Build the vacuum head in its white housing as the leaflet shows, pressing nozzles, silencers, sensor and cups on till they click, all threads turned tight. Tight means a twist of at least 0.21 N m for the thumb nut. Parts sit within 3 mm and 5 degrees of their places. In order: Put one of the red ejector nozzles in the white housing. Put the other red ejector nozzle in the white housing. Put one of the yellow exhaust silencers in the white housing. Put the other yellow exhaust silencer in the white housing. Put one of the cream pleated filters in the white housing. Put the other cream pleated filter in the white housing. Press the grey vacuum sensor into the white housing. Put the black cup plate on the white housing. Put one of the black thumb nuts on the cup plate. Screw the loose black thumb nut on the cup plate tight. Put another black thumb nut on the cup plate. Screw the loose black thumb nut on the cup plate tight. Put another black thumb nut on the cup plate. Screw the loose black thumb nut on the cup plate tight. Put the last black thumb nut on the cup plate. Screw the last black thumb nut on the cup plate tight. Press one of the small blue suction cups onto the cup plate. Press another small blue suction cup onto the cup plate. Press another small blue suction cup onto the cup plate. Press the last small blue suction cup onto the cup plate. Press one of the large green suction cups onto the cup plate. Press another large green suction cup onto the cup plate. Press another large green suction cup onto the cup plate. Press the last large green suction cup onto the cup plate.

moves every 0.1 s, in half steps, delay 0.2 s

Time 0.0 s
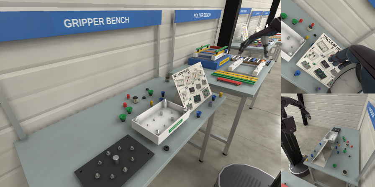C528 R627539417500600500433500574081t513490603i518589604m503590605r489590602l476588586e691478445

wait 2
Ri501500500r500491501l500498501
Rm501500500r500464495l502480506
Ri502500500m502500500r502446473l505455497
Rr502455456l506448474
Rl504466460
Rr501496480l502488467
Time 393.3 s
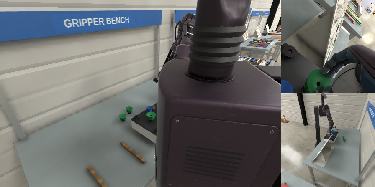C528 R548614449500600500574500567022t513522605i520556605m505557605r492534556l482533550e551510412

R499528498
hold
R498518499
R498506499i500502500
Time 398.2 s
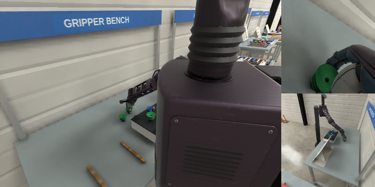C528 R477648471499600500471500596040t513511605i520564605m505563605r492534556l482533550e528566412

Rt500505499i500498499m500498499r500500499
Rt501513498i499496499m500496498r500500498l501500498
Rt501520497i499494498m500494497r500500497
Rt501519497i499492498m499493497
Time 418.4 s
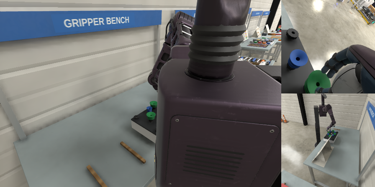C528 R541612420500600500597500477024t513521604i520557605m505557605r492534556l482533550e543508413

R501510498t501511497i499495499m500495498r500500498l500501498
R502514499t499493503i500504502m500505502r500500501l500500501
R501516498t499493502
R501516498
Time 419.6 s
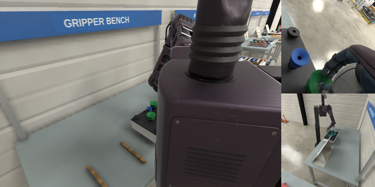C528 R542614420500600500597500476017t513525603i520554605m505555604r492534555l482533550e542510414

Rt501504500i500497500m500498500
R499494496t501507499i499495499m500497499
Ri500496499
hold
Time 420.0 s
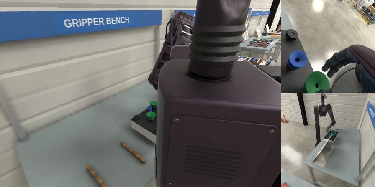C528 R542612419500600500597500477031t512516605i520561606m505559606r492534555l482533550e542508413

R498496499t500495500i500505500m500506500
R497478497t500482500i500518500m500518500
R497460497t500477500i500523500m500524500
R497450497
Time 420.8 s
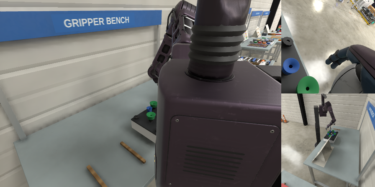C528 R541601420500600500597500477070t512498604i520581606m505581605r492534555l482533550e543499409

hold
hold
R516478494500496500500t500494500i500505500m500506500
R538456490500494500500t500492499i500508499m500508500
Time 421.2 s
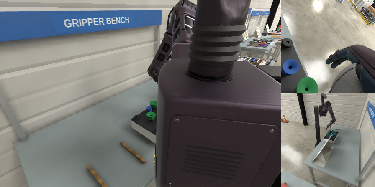C528 R541601420500600500597500477071t512498604i520581606m505581605r492534555l482533550e543498408

R563442482501492498500
R585440477501490498500
R597444476500490500500
R599454477500490500500
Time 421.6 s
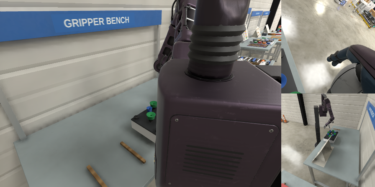C528 R551592417500600500598500481081t512490603i520588605m506589605r492534555l482533550e545490403

R589470478498492499500
R569482483499494498500
R538492491
R511496497
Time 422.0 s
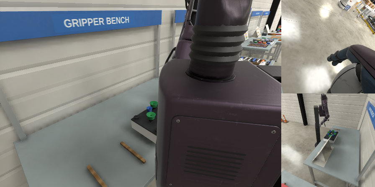C528 R570584413499600500599501488081t512490603i520589605m505589605r492534555l482533550e552479391

R499498498
hold
hold
hold
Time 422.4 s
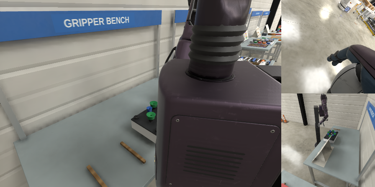C528 R574583413500600500599500488081t512490603i520589605m505589605r492534555l482533550e553478389

hold
hold
hold
hold
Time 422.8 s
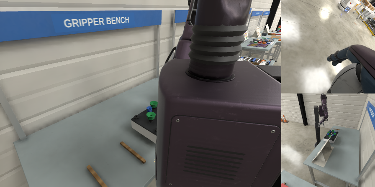C528 R574583412501600500599499488081t512490603i520589605m505589605r492534555l482533550e553478389

hold
hold
hold
hold
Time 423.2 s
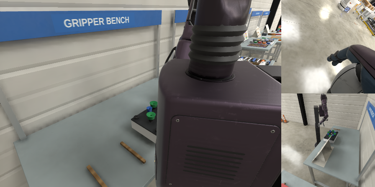C528 R574583413501600500599499488081t512490603i520589605m505589605r492534555l482533550e553478389

done
